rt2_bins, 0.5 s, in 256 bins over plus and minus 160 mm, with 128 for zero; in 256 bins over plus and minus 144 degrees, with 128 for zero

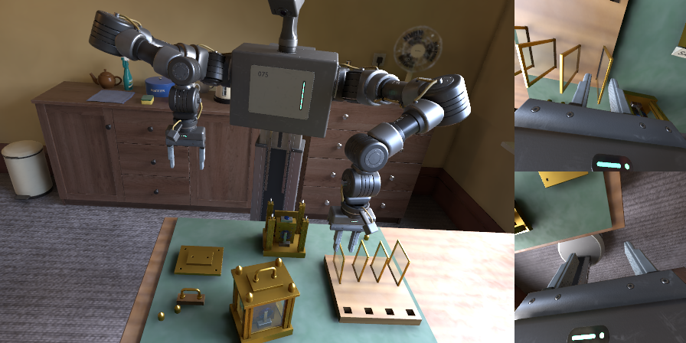R 400 -238 238, 0 0 -100, 20 -98 0, 80. L 529 262 135, 0 0 -100, 20 -98 0, 31. Base. Camera 1280 122 765, -86 -13 -50, -19 98 7

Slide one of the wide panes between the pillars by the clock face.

0 128 128 128 128 128 128 69 128 128 125 128 128 128 255 128 128 128
